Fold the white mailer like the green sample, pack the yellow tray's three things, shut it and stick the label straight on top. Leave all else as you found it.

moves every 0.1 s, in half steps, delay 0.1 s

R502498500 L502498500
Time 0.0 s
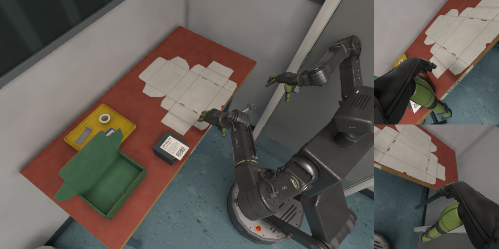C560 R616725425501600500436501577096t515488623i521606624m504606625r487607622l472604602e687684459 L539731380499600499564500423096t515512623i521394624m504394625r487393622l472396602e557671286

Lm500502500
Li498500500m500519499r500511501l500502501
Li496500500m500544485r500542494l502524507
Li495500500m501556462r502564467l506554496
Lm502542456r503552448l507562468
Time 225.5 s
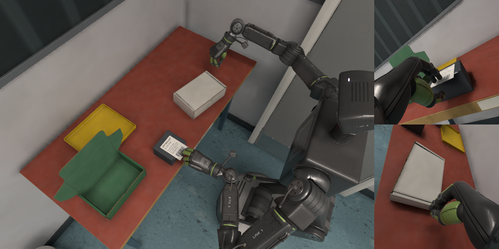C560 R551741482509599505412510453000t515541624i524550625m506549625r490541560l479540554e633704466 L509755356441571539565570471026t515475624i524434625m506434625r490460566l479461559e549734252

L489496506t500496500i500505500m500505500
Lt500495500i500505500m500505500
Li500505500m500505500
Lt500496500i500505500m500505500
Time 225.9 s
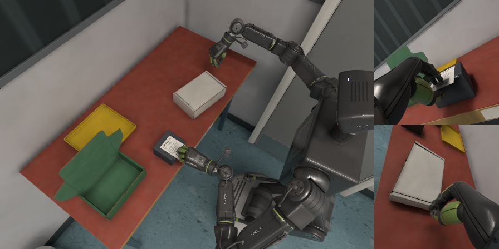C560 R550741482509599505412510453000t515541624i524550625m506549625r490541560l479540554e633703466 L505755358441571539565570471016t515471624i524440625m506440626r490460566l479461559e548734255

Lt500495500i500506500
Lt500495500i500506500m500500499
Lt500494500i500505500
Lt500495498i499502499m500504498
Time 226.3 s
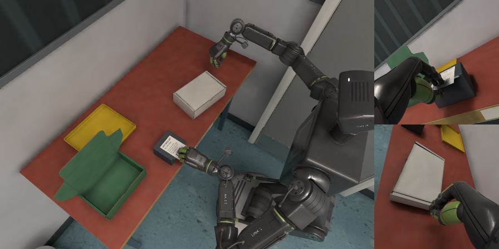C560 R551741482509599505412510453000t515541624i524550625m506549625r490541560l479540554e633704466 L505754358441571539565570471009t515468625i524446626m506442626r490460566l479461559e548734254

L498490500502500502500t501491497i498504498m500506499r500500498l500499499
L500474500503500506500r500500497l500499498
R502498498 L502456498505500509500t501492498i499504498m500505499l501500497
L505446495508500511500t500495499i499504499m500504499r500500497l501500498e493486495
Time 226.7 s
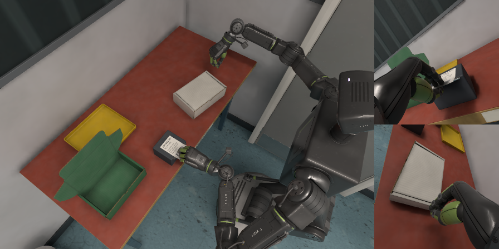C560 R550741482509599505412510453000t515541624i524550625m506549625r490541560l479540554e633704466 L505751358439569540563572472000t516462623i523449625m506446625r490460564l478460558e547734254

L509440493510500513500t500495498i499504498m500504498r500500497l500500498e493484493
L513436490510500515500t500494498i499505498m500504498l500500498
L518432487511500517500t500492498i499505498m500504498r500499497l500500498
L524432482510500515500t500491497i499505498m499504498l501499498
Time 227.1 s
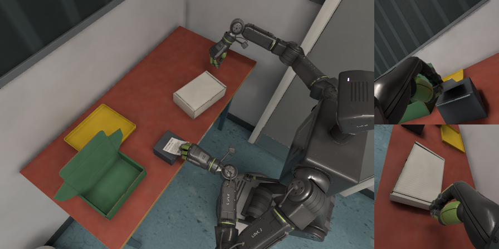C560 R551741482509599505412510453000t515541624i524550625m506549625r490541560l479540554e633704466 L507738357433560545556580477000t515461623i523450624m506448624r490460561l479461555e547731252

L523448509508500511500t500490497i499506498m499505498r500499498l501499498
L519474558r500499498l500499498e480536570
L514492595e473550607
L511498605m500505497r499499498l500499498e479548618
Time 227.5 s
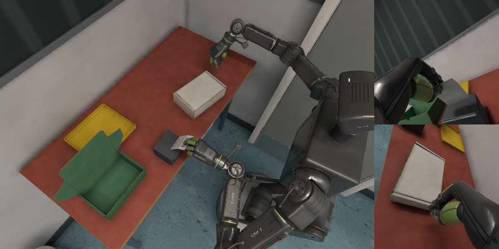C560 R551741482509599505412510453000t515541624i524550625m506549625r490541560l479540554e633704466 L511729361430553547551584481000t515461623i523450625m506449624r491459558l479459553e545734258

L511498603e485538617
L513496601e490528615
L515496601r500499499e498520611
L514498599e503512607
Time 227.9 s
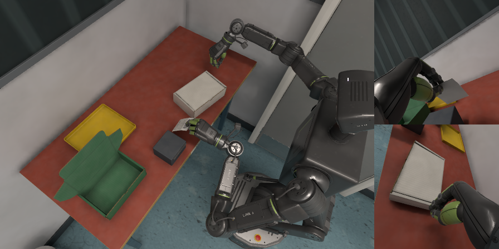C560 R551741482509599505412510453000t515541624i524550625m506549625r490541560l479540554e633704466 L513729387429553547551584481000t515461623i524450625m506449624r490458556l479459551e542743289

L514498597502502500500e506504600
L518498594502504500500e511500591
L521500592502508498500e514498585
L523502590502508498500e515494579
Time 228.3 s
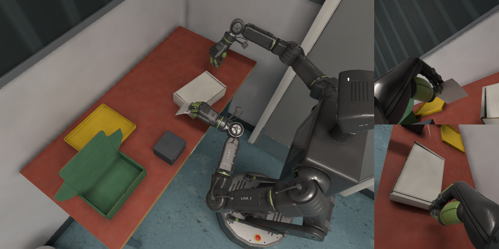C560 R551741482509599505412510453000t515541624i524550625m506549625r490541560l479540554e633704466 L516729408430553548550584480000t515461623i524450625m506449624r490457556l479458551e544744309

L525504587504510497500e519492574
L527502587504512497500e520490570
L526504585504512497500e522488568
L528504585504512497500e522480568
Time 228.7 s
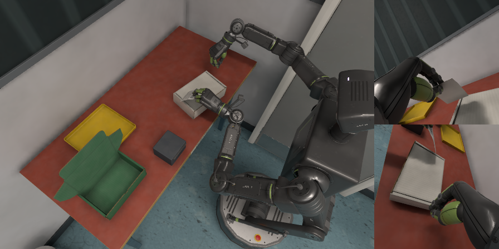C560 R551741482509599505412510453000t515541624i524550625m506549625r490541560l479540554e633704466 L521730426434553554550584479000t515461623i524450625m506449624r490457556l479458551e547742321

L528504585504512497500e512460567
L528504585503512495500e502440570
L522502566504508497500e500446557
L510498529e500472528
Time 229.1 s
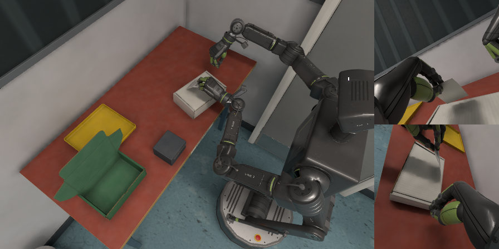C560 R551741482509599505412510453000t515541624i524550625m506549625r490541560l479540554e633703466 L527732446440553560550583476000t515461623i524450625m506449624r490457556l479458551e550734336

hold
hold
hold
hold
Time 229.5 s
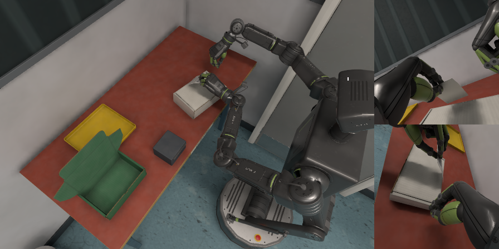C560 R551741482509599505412510453000t515541624i524550625m506549625r490541560l479540554e633704466 L528732450441553561550583476000t515461623i524450625m506449624r490457556l479458551e550731339

R486504484 L504512497498502500500e496492501
R471510468 L505524495496504503500t500490497m499506497e492488497
R464512461 L506530487e493498493
R464510461 L510530482500502502500
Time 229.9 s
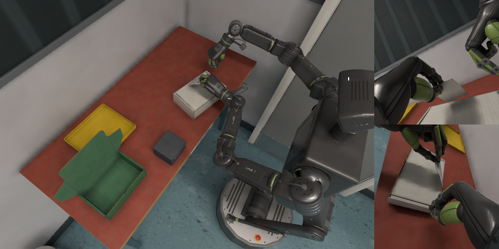C560 R547742479509599505412510453000t515541624i524550625m506549625r490541560l479540554e631704465 L529734450442553561549583474000t515461623i524450625m506449624r490457556l479458551e549730339

R464510461 L516528482
R469508464 L516526484
R483504478 L516528484498500500500
R495500491 L514530484498500498500
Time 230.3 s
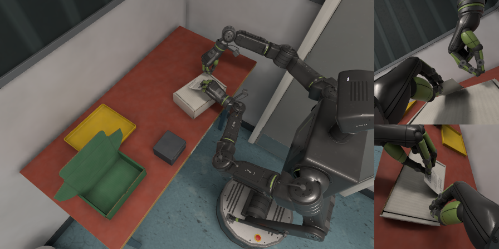C560 R540745472509599505412510453000t515541624i524550625m506549625r490541560l479540554e625706463 L531741447442553562548584474000t515461624i524450625m506449624r490457556l479458551e549733336

L512530486497500496500
L510528486497500496500
L510526488495500497500
L508522489495500497500e502502500
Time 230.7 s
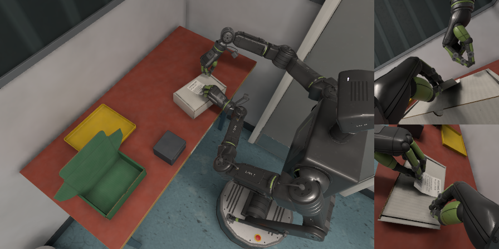C560 R539746471509599505412510453000t515541624i524550625m506549625r490541560l479540554e625706463 L534748444443555561550582472000t515461624i524450625m506449624r490457556l479458551e550737334

L505512493
hold
R502498498
Lt499490497i499504499
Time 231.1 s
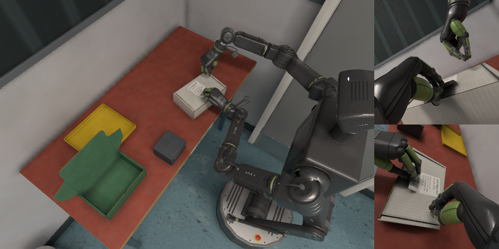C560 R539745471509599505412510453000t515541624i524550625m506549625r490541560l479540554e625706463 L535751443444557560551581470000t515461624i523451625m506449624r490457556l479458551e551737334

L498496498
L492482501500504502500
L487466508503508504500
L485456510505510505500t500489496i499505498m500507497
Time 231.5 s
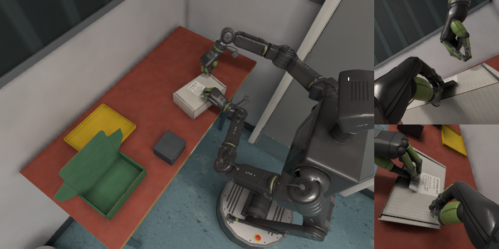C560 R539746471509599505412510453000t515541624i524550625m506549625r490541560l479540554e625706463 L534750444444557560550581470000t514461624i524451625m506449624r490457556l479458551e550736333

L491458507505512505500
L498482500503508504500
L507508493500504502500
L512524488498502498500
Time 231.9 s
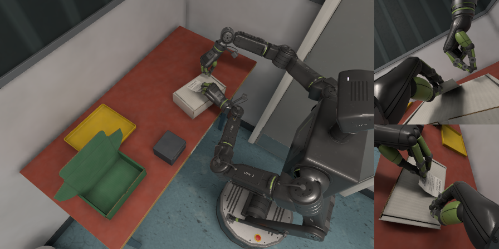C560 R539746471509599505412510453000t515541624i524550625m506549625r490541560l479540554e625706463 L532744445447554565545583468000t514461624i524451625m506450624r490457556l479458551e547734332

L510528486e504508497
L508526489495500497500
L506522489495500497500
L505512491
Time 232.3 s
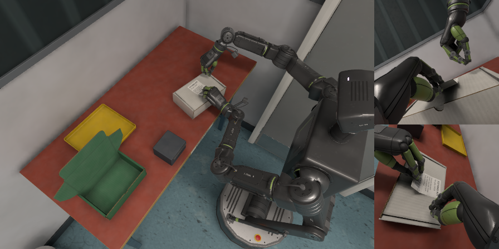C560 R539746471509599505412510453000t515541624i524550625m506549625r490541560l479540554e625706463 L534750444448557564546582466000t514461624i524451625m506450624r490457556l479458551e547736330

L503504493
hold
hold
L494480503501504504500
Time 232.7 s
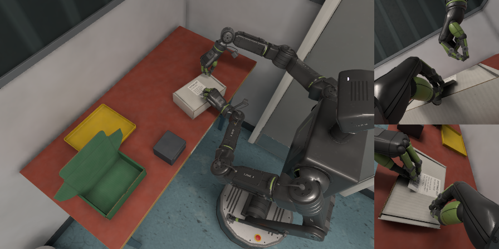C560 R539746471509599505412510453000t515541624i524550625m506549625r490541560l479540554e625706463 L535752443449557564547581465000t514462624i524451625m506450624r490457556l479458551e547736330

L489464506501510508500
L485456508501512508500t501488496i498505498
L485460508501512508500
L494482501499510506500
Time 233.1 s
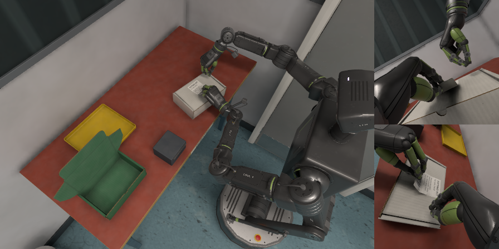C560 R539745471509599505412510453000t515541624i524550625m506549625r490541560l479540554e625706463 L533746445450555567541583463000t514461624i524451625m506450624r490457556l479458551e545733329

L505506491e493496495
L512522488498502498500e501504496
L512526488e506510497
L510528488495500497500
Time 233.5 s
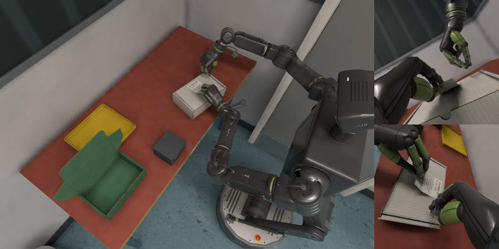C560 R539746471509599505412510453000t515541624i524550625m506549625r490541560l479540554e625706463 L533746444452555569538584460000t514461624i524451625m506450624r490457556l479458551e543732328

L506524489495500497500
L505512491
hold
hold
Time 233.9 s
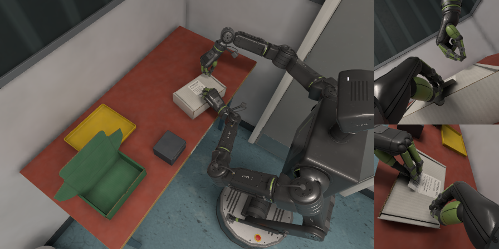C560 R539746471509599505412510453000t515541624i524550625m506549625r490541560l479540554e625706463 L534752443453557567539582458000t514462624i524451625m506450624r490457556l479458551e544734327

hold
R474502475 Lt502488496i498506498
R445508457500502500500
R434512449e437494471
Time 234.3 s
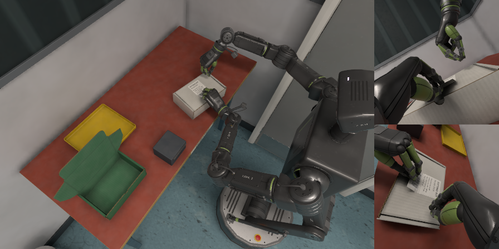C560 R537746470509600505412510453000t515541624i524550625m506549625r490541560l479540554e623706462 L534752443453557567539582458000t514462624i524451625m506450624r490457556l479458551e544734327

R439512454
R450516465
R464522475
R480522485
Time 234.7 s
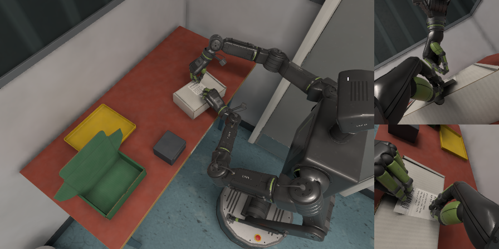C560 R524750461509599504412510454000t515541624i524550625m506549625r490541560l479540554e611706456 L534752443453557567539582458000t515462624i524451625m506450624r490457556l479458551e544734327

R490520489
R497518494
R499516496
R502512500
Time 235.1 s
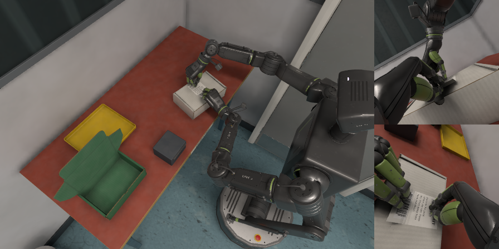C560 R520754459509600504412510453000t515541624i523549625m506549625r490541560l479540554e608708453 L534752443453557567539582458000t515462624i524451625m506450624r490457556l479458551e544734327

R504510499
R504498499
R508488497
R518486483
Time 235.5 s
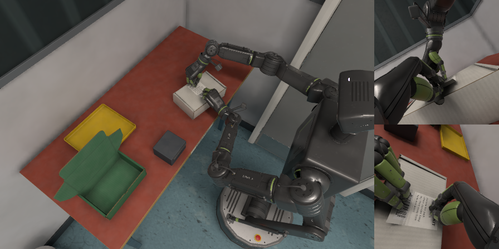C560 R520754459509600505412510454000t515541624i524549625m506549625r490541560l479540554e608707453 L534752443453557567539582458000t515462624i524451625m506450624r490457556l479458551e544734327

R530488469
R535496463
R531500465
R517508477
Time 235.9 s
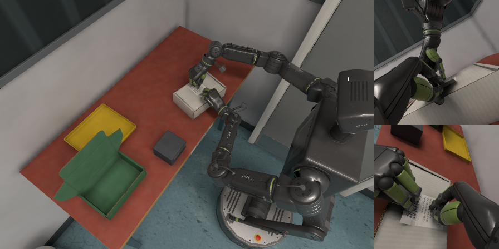C560 R525753454509600505412510454000t515541624i524550625m506549625r490541560l479540554e615709457 L534752443453557567539582458000t515462624i524451625m506450624r490457556l479458551e544734327

R505514491
R501518496
R502518498
R502520500
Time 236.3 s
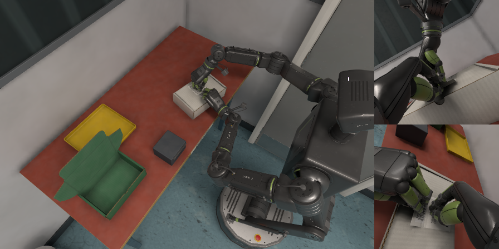C560 R527755451508600504412509454000t515540624i523548625m506549625r490541560l479540554e617711458 L534752443453557567539582458000t515462624i524451625m506450624r490457556l479458551e544734327

Rt500504499
Rt501509497i500499499m500498499r500500501l500500501 Lt503488496
R504518501t503519492i498494497m499494496
Rt504529487i497490495m499490494r500501498l500500499
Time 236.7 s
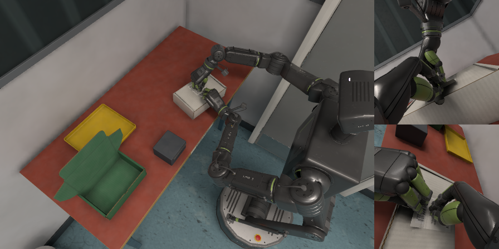C560 R527755451508600504412509454000t515540624i523547624m506548624r490541560l478540555e617711457 L534752443453557567539582458000t515462624i524451625m506450624r490457556l479458551e544734327

Rl500501498
Rt504526488 Lt502491497i499504498m499505497
R508518499501500496500r499501497l500501498 Lt501497499i500501499m500502499
Rl500501498 Lt500501500i500499500m500499500
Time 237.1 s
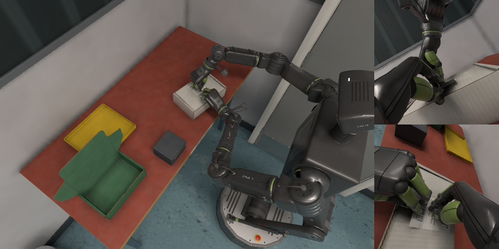C560 R526755451508600504412509454000t515544623i524546624m505548624r490542559l478541553e616711457 L534752443453557567539582458000t515462624i524451625m506450624r490457556l479458551e544734327

Lt500503500i500497500m500497500
Ri496492496 Lt500505500i501495500m500494500
Lt500510500i500487501m500489501r500500503l500500503
Lt499511500i500489500r500501504l500501503
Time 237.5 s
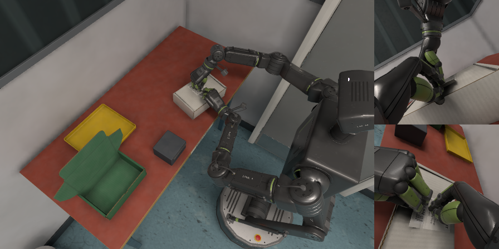C560 R526755451508600504412509454000t515545623i524546624m505548624r490543556l478542552e616711457 L534752443453557567539582458001t516464624i524448625m506448624r490457556l479458551e544734327

Lt499512500i499493500r500502507l501502506
Ri496491496 Lt499512501r500501504l500501504
Lt498512501m500499500r500500504
Lt498512502r500500502l500500502
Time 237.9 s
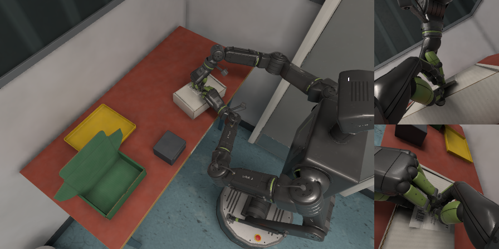C560 R526755451508600504412509454000t515545623i524546624m505548624r490543556l478542551e616711457 L533751443453557567539582458014t516467623i524438625m506438625r490459562l479460556e544734327

Rl501500499 L507500495t498512502r500500502
L509498493t498513502r500500502
L511496490t498513502r500500502l500500501
L512496488r500501501
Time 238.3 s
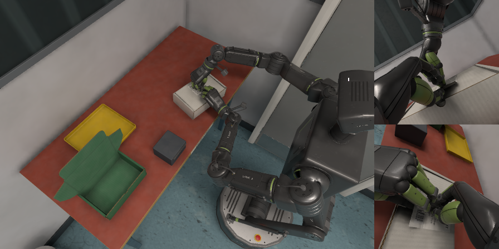C560 R526755451508600504412509454000t514544623i524546624m505548624r490543556l478542551e616711457 L534751443453557567539582459017t515470623i524438625m506438625r490459565l478460558e544734327

L514496484t499511502r500501501
Rt503520491i496493497m500491495r500501499l500500499 L516496484l501501501
Rt503519491m500492495r500501498 L512498488
Rt504523489i496491496m500490494r500501499 L507500493498500498500
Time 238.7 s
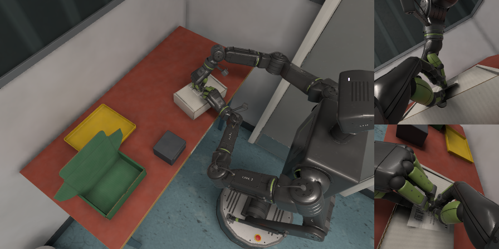C560 R527755450509600504412509453000t514544623i523546624m504548624r490543556l478542550e617711457 L536749440453557568539582459022t515475625i524438625m506438625r490460566l479461559e543734325

R501518506t505524488i497490495 Lt499505501
Rl500500501
Lt499504501
Lt500511500i500492500m500492500
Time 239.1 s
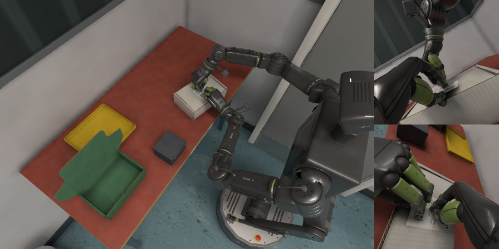C560 R527755450509600504412510453000t513543623i521547624m506548624r490544555l478542550e616711457 L537749440453557567540582458022t515476625i524438625m506438625r490460566l479461560e543734325

Rr500499500 L500500498t500523498i500483500m500483500
L503496493t500525497
L506494489t500525497
L510494486t499522498
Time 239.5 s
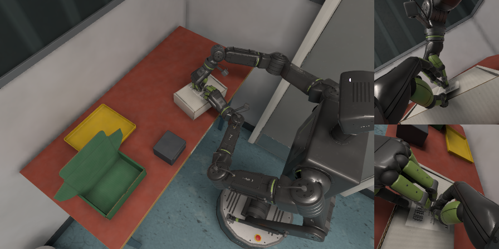C560 R527755451509600504412510453000t513543623i520547624m506548624r490543555l477542551e616711457 L537748439453557567539582458044t515483624i524424625m506424625r490460566l479461560e543734325

L512494482t500519499
L515492478t499515499e490496487
L517486475t500495501
L515484478t500484502
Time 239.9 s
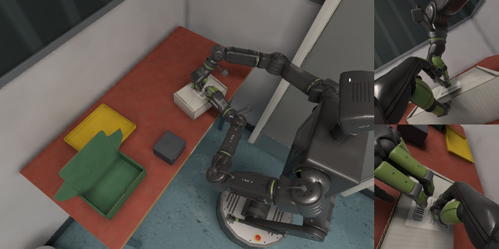C560 R527755451509600504412510453000t513543623i520547624m506548624r490543555l477542551e616711457 L539746436453558567540581458067t515504622i524421625m506421625r490460566l479461560e541734322

L508490487t500483502
hold
hold
hold
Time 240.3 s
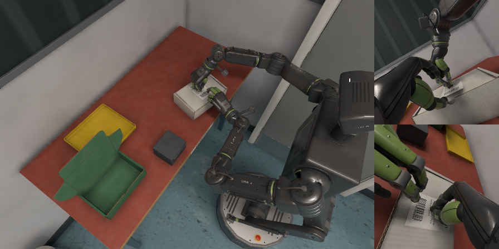C560 R527755451509600504412510453000t513543623i520547624m506548624r490543555l477542551e616711457 L541744433453558567540581458051t515488624i524421625m506421625r490460566l479461560e540733321

hold
hold
R503506504 L483490482496498501500
R504494501 L467480464494496499500
R513490492 L457474456492496499500e470474458
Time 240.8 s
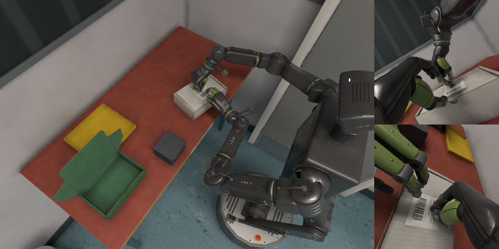C560 R527755451510599504412510454000t514543623i520549625m506548624r490543555l477542551e616711457 L537743429452559565541580456050t515486624i524421625m506421625r490460566l479461560e538732317

R523486476 L459474453492496499500e470468460
R531488465i500487494 L461474453492496497500e472468460
R533494463e526498514 L461476453492496497500e476472461
R524504472t504524488 L459476453492496499500e478472461
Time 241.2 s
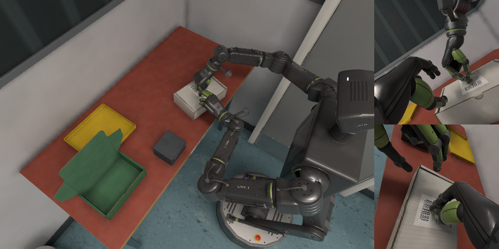C560 R532753446509599505412511454000t515545623i524548625m506548624r490543555l477542551e621711459 L529739421452564560543577453050t515486624i524421625m506421625r490460566l479461560e533727311

R514510484i494491496 L460478459492496499500e481470464
R505516491t502515493i495495497m499493496r500501498l500501499 L474486475494496499500
R502516498t501506497i498498499m499498499l500501498 L492494489
R502514500t501497500i501501500m499502501
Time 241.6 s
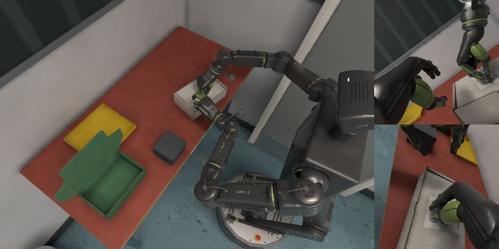C560 R534755443509600505412510454000t515545623i523548625m506548624r490544554l477543550e624712461 L523736414450567555545574450050t515486624i524421625m506421625r490460566l479461560e529721303

Rt501498500r500499502l501499501 L500498500
Rt500498500i501502501r500499504l502498504
Rm500502501r500498505
Ri501503501l501498503
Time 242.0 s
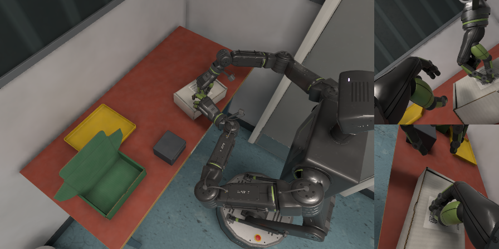C560 R534755443508600504412510454000t514542623i524547624m505549624r490542558l479541552e624712461 L522736414450567555545574450050t515486624i524421625m506421625r490460566l479461560e529721303

Rt500500499r500499502l500499502
R504508499t500499499i502504501m499503501l501500502 L501498496
R504492499t500492501i504511503m500510503r500500502l500500502 L495486482
R506472499t500479502i503522504m499520503r500498503l500500503 L491474467
